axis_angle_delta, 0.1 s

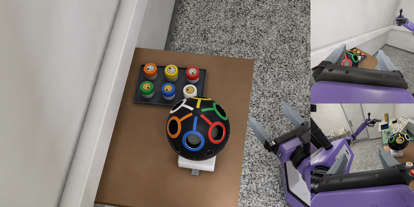R 358 -225 446, -13 98 -13, 99 11 -12, 94. L 461 338 405, 49 -87 -7, -86 -48 -14, 94. Base. Camera 643 1022 1585, 9 -53 -85, -100 -2 -9

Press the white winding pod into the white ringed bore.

stay
